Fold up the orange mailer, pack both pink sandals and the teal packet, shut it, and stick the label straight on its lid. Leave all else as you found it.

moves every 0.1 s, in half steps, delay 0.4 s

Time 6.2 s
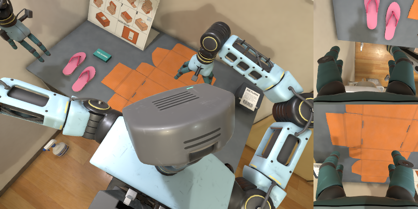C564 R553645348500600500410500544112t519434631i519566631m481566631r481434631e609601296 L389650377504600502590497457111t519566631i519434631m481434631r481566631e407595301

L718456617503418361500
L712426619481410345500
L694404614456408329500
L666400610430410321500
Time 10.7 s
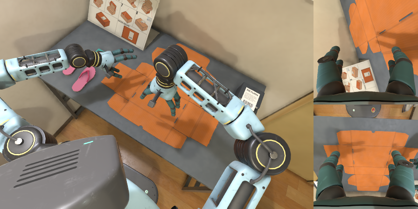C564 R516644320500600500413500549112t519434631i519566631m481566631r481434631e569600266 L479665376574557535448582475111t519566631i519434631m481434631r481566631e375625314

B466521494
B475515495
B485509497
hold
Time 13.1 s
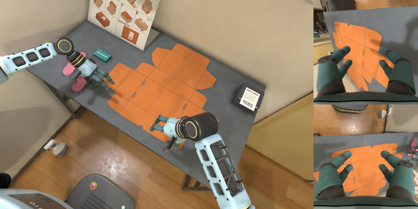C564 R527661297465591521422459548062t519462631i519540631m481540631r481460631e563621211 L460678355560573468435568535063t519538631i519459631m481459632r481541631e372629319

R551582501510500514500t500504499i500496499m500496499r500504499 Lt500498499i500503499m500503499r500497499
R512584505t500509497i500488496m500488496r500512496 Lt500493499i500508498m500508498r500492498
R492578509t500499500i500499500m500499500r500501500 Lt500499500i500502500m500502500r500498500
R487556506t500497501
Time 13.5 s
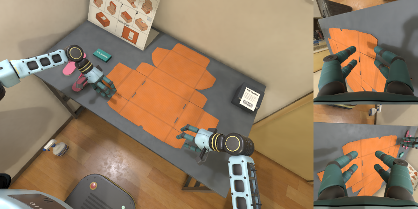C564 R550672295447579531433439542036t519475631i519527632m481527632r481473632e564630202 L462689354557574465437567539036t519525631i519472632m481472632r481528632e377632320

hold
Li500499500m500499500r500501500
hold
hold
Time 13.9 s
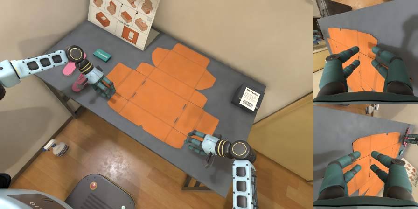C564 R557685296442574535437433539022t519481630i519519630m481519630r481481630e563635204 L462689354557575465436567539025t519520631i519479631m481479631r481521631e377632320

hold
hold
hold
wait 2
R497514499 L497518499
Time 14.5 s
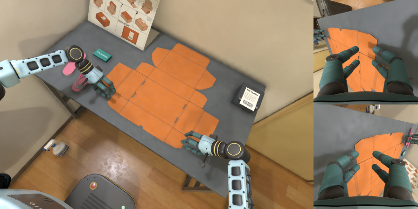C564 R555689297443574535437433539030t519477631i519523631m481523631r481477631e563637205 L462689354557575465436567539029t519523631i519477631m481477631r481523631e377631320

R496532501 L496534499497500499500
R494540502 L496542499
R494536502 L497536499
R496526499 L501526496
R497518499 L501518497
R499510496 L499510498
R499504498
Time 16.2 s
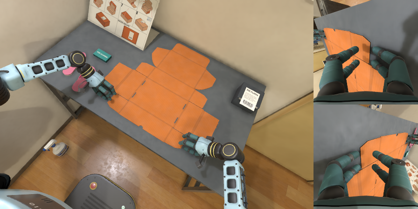C564 R555697297443574535437433539029t519478631i519523631m481523631r481478631e562640206 L462697354557574465437567538029t519522630i519477631m481477631r481522631e379635320

R467498462 L480498454e459492490
R458500440 L465500433r500501500e438486481
R449500424t500501500r500501500 L454500418t500499500r500499500
R447502416 L449502409
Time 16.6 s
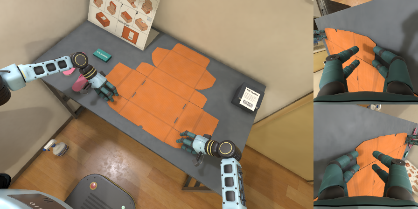C564 R552696299443575535437433539031t519476631i519523631m481523631r481476631e562640207 L465696352557574465437567538031t519524631i519477631m481477631r481524632e380635320

R444502413501498502500t500502500r500502500 L448502407t500498500
R444502413 L448500407t500498500
R444502413t500502500 L448500407t500498500r500498500
R444500413t500502500r500502500 L448500405497500499500t500498500
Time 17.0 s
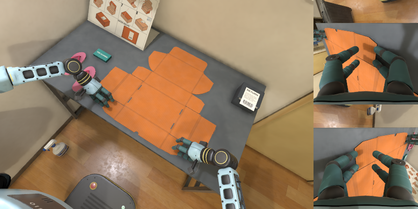C564 R546696289444575535436434539032t519475631i519523631m481523631r481475631e564638198 L459696342557574465436567539032t519525631i519477631m481477631r481525632e371633318

R444500413t500503500r500502499 L448502405t500498500
R442500413r500503499 L448500407r500498499
R446502420 L453500414498500501500t500497499r500498499
R457500434501498502500 L461500428t500497499r500497499
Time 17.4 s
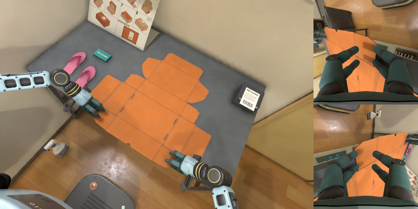C564 R538696276444575535436434539032t518476631i519523631m481523631r481476631e564636184 L451696328557574466436567539031t518524631i519477631m481477631r481525631e358631311

R469500453t500504499 L473500448t500496499
R480498475 L486500469
R495500485 L486500490
R514498483r500503500 L478498505t500496499
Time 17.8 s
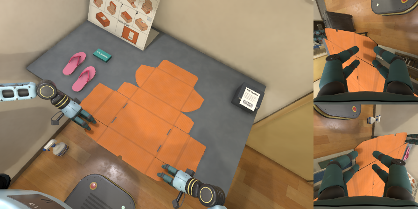C564 R529696262444575535436434539032t518475632i519523631m481523631r481476631e562632171 L443696314557575466436567538031t518525631i519477631m481477631r481524631e347629303

R522498483t501504499 L474496512499500498500t500496499r500497500
Rt500501500r500501500 Lt500499500r500499500
Rt500498500r500499500 Lt500502501r500501501
hold
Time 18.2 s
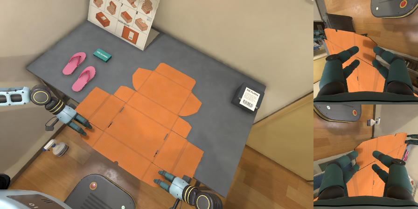C564 R527696257443575535436433538030t518477631i519523631m481523631r481477631e560630166 L440696310557575465436567538030t518523631i519477631m481477631r481523631e343628298

Lr500501500
Rr500499500 Lt500501500
R499498498
hold
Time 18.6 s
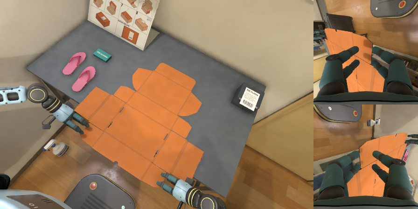C564 R530696256443574535436433538029t519478631i519523631m481523631r481478631e559629165 L437696311558574465436567538029t518522631i519477631m481477631r481522631e342628297

L497500499
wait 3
R506520498504500507500 L499492503
R510538499506500513500 L501482504
R505546503510500520500 L517466501
R497538505510500520500 L541456496
R493524504509500514500 L587462490
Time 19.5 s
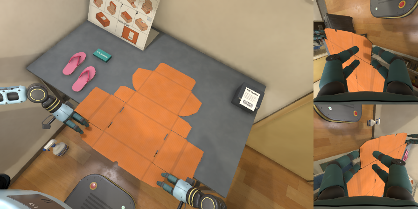C564 R530696256443574535436433538030t519477631i519523631m481523631r481477631e559629165 L437696311558574465436567538030t518523631i519477631m481477631r481523631e342628297

L630478487e584516583
L665492485500500500500e617516602
L677502485e644516602
L681516488e659518589
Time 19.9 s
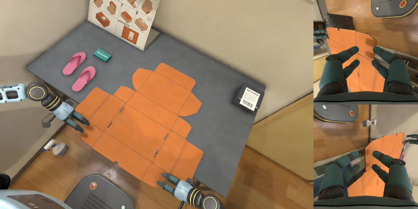C564 R530702256436567538443426535030t519477631i519523631m481523631r481477631e560631167 L439692312558574466436567538030t518523631i519477631m481477631r481523631e342627297

R496498501 L669530490
R473498515 L624538493
R450494528 L567540494
R448470529499500496500 L523530499
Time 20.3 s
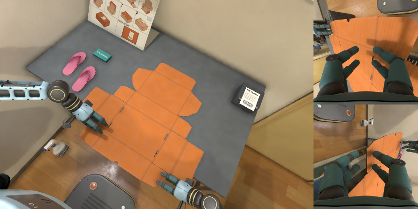C564 R530703257434564539445424533030t519477631i519523631m481523631r481477631e560632168 L462689310557574465436567538030t518523631i519477631m481477631r481523631e358630312

R460442521498500492500
R471420515495500489500 L497506499
R470414518492500488500 Lr500502501
R454418527491500486500 L499504498
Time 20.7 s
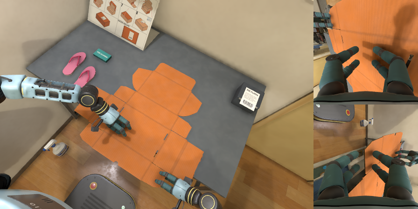C564 R527703259434564539445424534030t519477631i519523631m481523631r481477631e561633169 L484695309556575465436567538030t518523631i519477631m481477631r481523631e379634320

R436428536491500486500e515496541 Lt500503501r500503501
R420448546495500489500e518506564
R412470552e518512580 Lt500504501r500504501
R410502553t500501501r500502500
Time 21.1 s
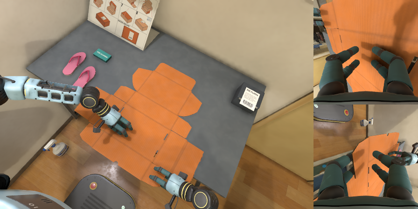C564 R521693262438569537441427535030t519477631i519523631m481523631r481476631e561631169 L485696309557574465436567538028t518521631i519477631m481477631r481521630e380635320

R413528550 Lt500505501r500505501
R427556541
R443570532 Lt500505501
R464560519t500501499r500499500 Lt500505501r500506501
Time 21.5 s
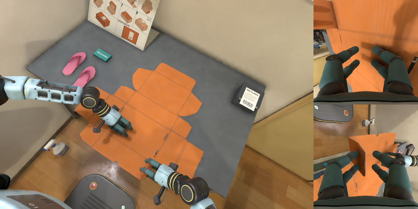C564 R510684269443574534436433538031t519476631i519523631m481523631r481476631e563631177 L485696309557574466436567538028t519521631i519477631m481477631r481521631e380635321

R481528508r500499500 Lt500506501
R496470501
R505418496t500499500 Lr500507502
R520386498 Lt500506501
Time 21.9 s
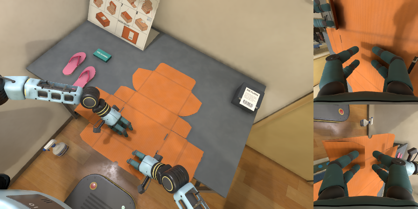C564 R498690276443574534436433538030t519477632i519523631m481523631r481478631e564637190 L485696309557574466436567538028t519521631i519477631m481477631r481521631e380635321

R536382501e505454484
R573414513501502502500
R607454528501506504500 Lt500506502r500507502
R635484538501508504500
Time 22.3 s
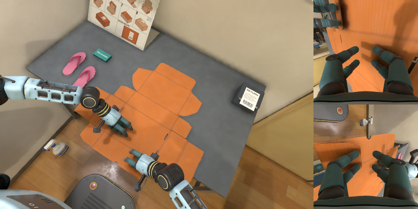C564 R496689277443574535436433538029t519478631i519523631m481523631r481478631e564637192 L485696309557574466436567538029t519522631i519477631m481477631r481522631e380635321

R647500543501510504500 Lt500507502
R648506544503510503500 Lr500507501
R645510549503510503500 Lr500508501
R640518559503510503500e500508542
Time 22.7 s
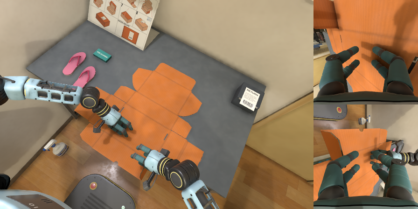C564 R506674279443574535437433539030t519477631i519523631m481523631r481477631e565631188 L485696309558574466436567538029t519522631i519477631m481477631r481522631e380635321

R634528569503512503500
R627538580503512503500
R621544586505512503500 Lt500507501
R618548589504512501500
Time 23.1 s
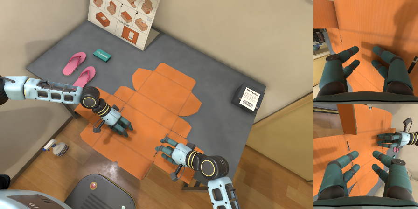C564 R529675286443572539441431541030t519477631i519523631m481523631r481477631e565632188 L485696309557574466436567538029t519523631i519477631m481477631r481522631e380635321

R608546586504512501500
R578534562
R540520536502506499500
hold
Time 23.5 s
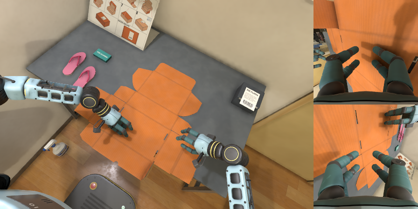C564 R550680298443570543445428543030t519477631i519523631m481523631r481477631e564635200 L485696309557574466436567538029t519523631i519477631m481477631r481523631e380634321

R503502503
hold
hold
L495510497509500495500r500508501
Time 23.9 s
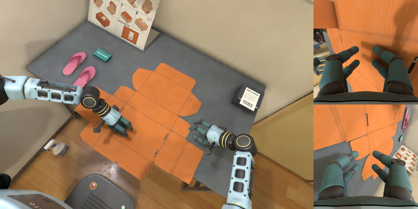C564 R565686310443568547448427544030t519477631i519523631m481523631r481477631e559639217 L485696309557574466436567538029t519523631i519477631m481477631r481523631e380634321

R497502499 L494512495518500490500
R496518501 L494512494523500487500
R496536501 L493512492524500484500
R493552504 L496512493524500484500t500509502r500508502
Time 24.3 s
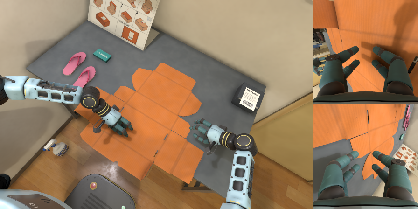C564 R565686310444568548448427544030t519477631i519523631m481523631r481477631e559639217 L485696309557574466436567538029t519523631i519477631m481477631r481523631e380634321

R488554508 L496512493523500487500t500510502
R463540522e490512514 L496512495516500491500
R440520535e493504513 Lt500511502
R438494538497500499500
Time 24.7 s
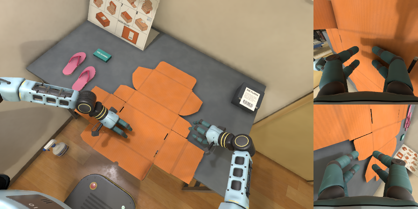C564 R565689310444568548448427544030t519477631i519523631m481523631r481477631e559640218 L484696308563574475441566546028t519521630i519477631m481477631r481523631e377634320

R451474530497500497500 L500512500498500501500t499512502
R458452526494500495500 L501514504490500507500
R456438526493500492500 L504514507477500513500e523502507
R442436535493500492500 L505514509468500518500t499513503
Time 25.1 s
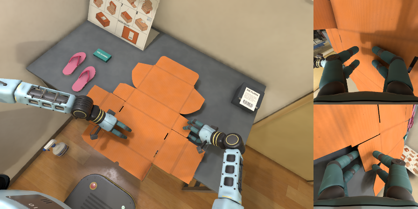C564 R559695314444568547448427544030t519477631i519523631m481523631r481477631e557643220 L484696308566572481444565552028t519521630i519477631m481477631r481523631e375633319

R429448543493500492500 L505514509466500519500r500510502
R419470548t500502500 L504512507475502514500t500513503
R415492551497500497500e479490540 Lt500513502r500512502
R419518548t500503499e474502539 Lt500514502
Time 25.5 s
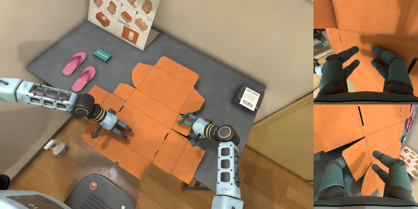C564 R552688318447571545446430547032t519476631i519523631m481523631r481477631e557640221 L484696308563574476441566547028t518521630i519477631m481477631r481521630e376633320

R428540543t500503499e471512540 L499514498498500501500r500512502
R442560535e469526537 L499514498
R454568527t500502500e471530530 Lr500512502
R471554515 Lt500514502
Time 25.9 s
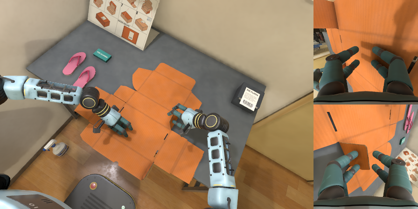C564 R539684326449574543444433549031t519476631i519523631m481523631r481477631e556636226 L485696309557574466436567538028t518522631i519477631m481477631r481521631e380634321

R485522507 Lr500513502
R496466501t500499500 L499510498
R497418497t500497501 L499504498t500515502
R493384483 L497492499
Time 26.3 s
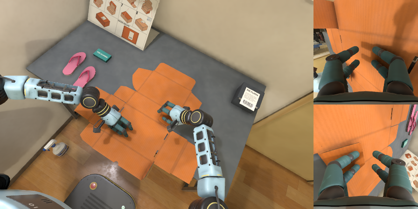C564 R529692332449574543444433549028t519479631i519523631m481523631r481477631e551639232 L485696309557574466436567538029t518522631i519477631m481477631r481522631e380634321

R480382462500498500500e536448460 L495478506r500512502
R456422432500490500500e540462446 L478464543499496498500t501512502
R434468407500478500500e537484436 L461452583499490496500t500496499i500505499m500505499r500494499
R423512392500472500500e532506434 L448448616498486494500t500480495i500518494m500518494r500475493
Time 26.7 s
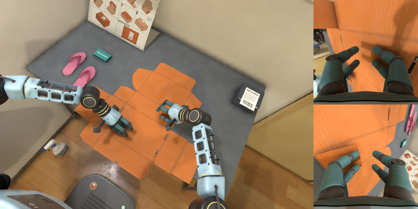C564 R528687332449574543444433549029t519478631i519523631m481523631r481477631e551638232 L485696309557574466436567538030t518524631i519477631m481477631r481524631e380634321

R420536389501472502500e526516435 L444450632498486494500t500469489i500531485m500531485r500460483
R428556397499480503500e521520439 L449464639498488494500t500497499i500498500m500498500r500496499
R435568405499488503500 L455478646498488494500t500508503i500485505m500485505r500512504
R442576413 L462494650498488494500
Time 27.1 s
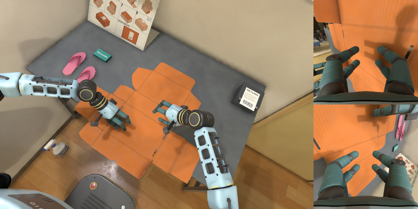C564 R522675322447575541440433545030t519477631i519523631m481523631r481477631e557632224 L482690317559574467436568536034t519530632i519479631m481479631r481529632e377632320

R448580420 L467502652498488494500m500490503
R463572442 L469508652498488494500i500495501e566512517
R479558467 L471510643498488494500
R492538488 L479508603
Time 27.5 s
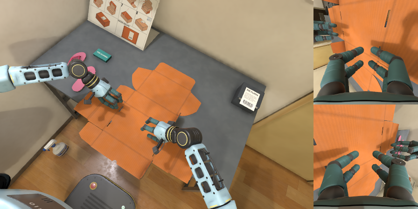C564 R510684306443574535436433539030t519477631i519523631m481523631r481477631e561634214 L474684340563571470435570530020t519520630i519484629m481484629r481517629e373631319

R497520497500498500500 L488504556
Rt500499500
hold
R497504499t500496501r500497501
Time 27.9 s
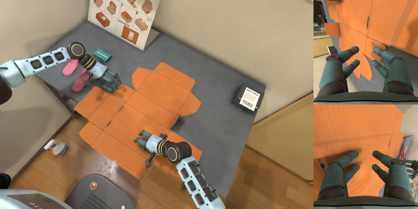C564 R505695297443574535437433539030t519477631i519523631m481523631r481477631e562638207 L468685364568568473436573525029t519523631i519477631m481478631r481523631e381634321

Rr500496501
Rt500495501
Rr500495502
R490506501507502496500t500494501
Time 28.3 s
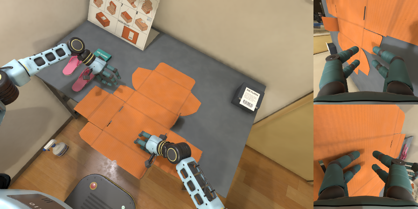C564 R505696297443574534436433538027t519480630i519523631m481523631r481479630e562639208 L468686369568568474436573524029t519523631i519477631m481477631r481523631e386635322

R484508501516502491500t500494501r500494502 L500502500
R483510499523502487500t500493502 L499518503500502500500
R486510496527500485500 L498538507
R490510495524500484500t500492502r500493501 L502552506
R492510496523500487500t500491503e503494489 L510556497
R493510498r500492502e502496493 L533540479
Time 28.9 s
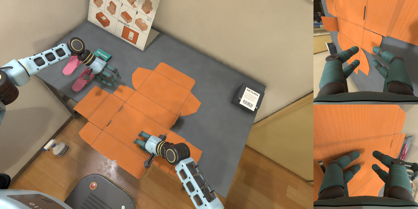C564 R504696297445575537435433537027t519480630i519523631m481523631r481479631e562639207 L468686369568568474436573524029t519523631i519477631m481477631r481523631e386635322

Rt500490503r500492502 L556520464
R496510501504500499500t500490502r500491502 L560496463501500502500
R499510503501500502500t500490502 L549476470501500504500
R499512504490500507500t500489502 L540452475502500508500
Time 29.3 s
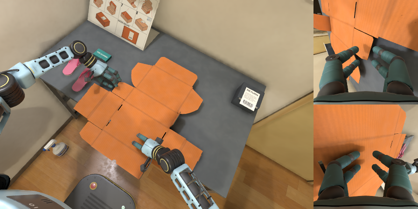C564 R503696296451573547429435528027t519480630i519523631m481523631r481479630e563638204 L468693369568568473436573525029t519523631i519477631m481477631r481523631e390638322

R502514508478500515500 L544436472505500509500
R504514511469500520500t500488502r500491502 L558436463505500511500e515458508
R504514511467500521500r500490502 L571448457505500509500e530462508
R500512508476500516500 L581470452502500508500
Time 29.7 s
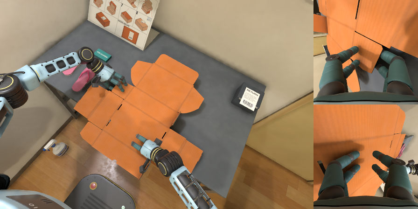C564 R502696296452572550428435525028t519479631i519523631m481523631r481478631e563637203 L476694364567569473436572525029t519523631i519477631m481477631r481523631e392639322

Rt500487502r500488503 L583492449
Rr500487503 L579518451t500497500
R498512501499500503500 L571538453
Rr500487503 L557558461
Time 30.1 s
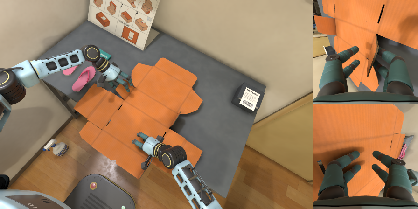C564 R503696297446574539434434535028t518479631i519523631m481523631r481480630e562638207 L484685359563573475432568527032t519525631i519477631m481477631r481523631e393633323

R498514501t500487503 L544568472
Rt500486503r500487503 L526554484
L514524491t500500499e516506497
R497510499r500486502 L504466499e497478503
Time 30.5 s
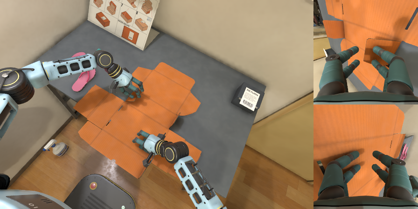C564 R503696298443575535436433539029t518478631i519523631m481523631r481479631e562638209 L497686351562575476430566527030t519523631i519477631m481477631r481523631e401632323

R497508499 L499416496t500502500e481454508
R497506499 L489384485e464440511
Rr500486502 L470382470t500501501e445440511
L426416464499504498500e410458507
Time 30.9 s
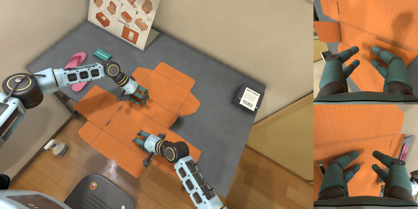C564 R503696298443574535437433539029t518478631i519523631m481523631r481478631e562638209 L503694348562575475431567527027t519520631i519477631m481477631r481522631e406637321

R499510498 L380456472499508496500e373480495
Rt501488501r500488501 L345488479497512497500
L331502481497512497500
Rt501489501r500489501 L332510472497514497500
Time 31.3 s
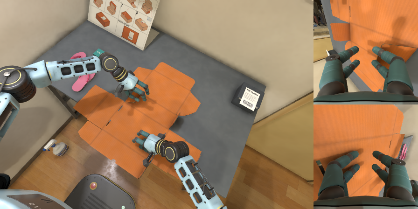C564 R503695298443574535437433539031t518476632i519523631m481523631r481476632e562638209 L502680346562575476430567527029t519522631i519477631m481477631r481523631e401628323

L336520458497514497500
Rr500490501 L346534436497514497500
Rt500490501 L358546418495514497500
L367554403495514497500
